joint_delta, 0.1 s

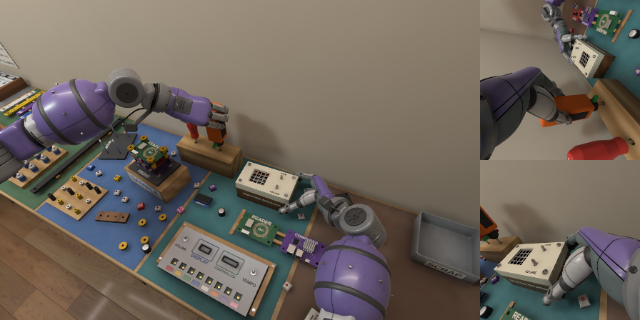R joints 49 13 -7 67 69 -58 -1, 592 -84 37, -8 80 -59, 100 10 0, 93, tips 15 -7 124, 24 100 125, 6 101 125, -10 40 66. L joints 77 46 -52 94 77 -47 -72, 623 149 188, 69 1 -72, -1 100 0, 36, tips 17 -25 128, 23 -76 129, 2 -75 131, -16 -74 126. Torso joints 455. Base. Camera 182 -197 630, 58 36 -74, 45 -89 -7

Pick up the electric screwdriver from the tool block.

R501500500499500500499491t500504500i500494500m500496500r500500500 L498499500498501503498485t497460488i500512499m501514497r503515496 B500500500
